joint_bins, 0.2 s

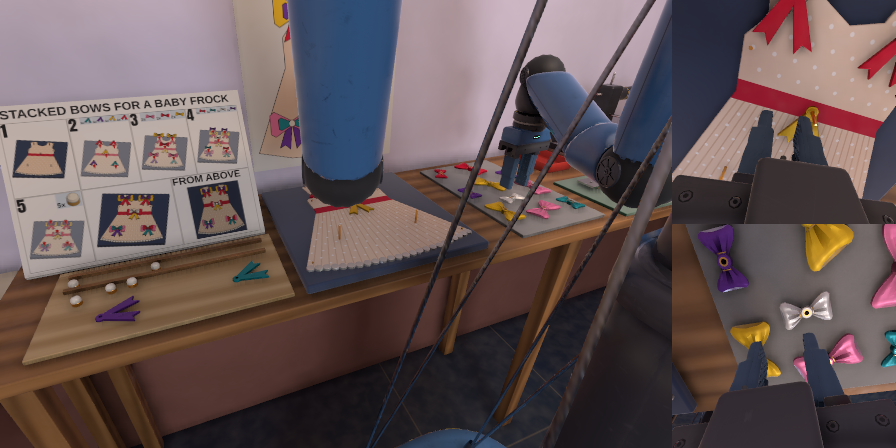R joints 23 -7 118 0 -110 -23, 360 -334 61, 0 0 -100, 0 -100 0, 37. L joints -23 14 94 0 -108 28, 484 44 70, 0 -1 -100, 9 -100 1, 23. Torso joints 747. Base. Camera -182 334 389, 80 -33 -50, -39 -92 -1

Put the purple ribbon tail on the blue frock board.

129 128 127 128 128 127 99 146 112 149 128 122 140 62 128 128 128 128
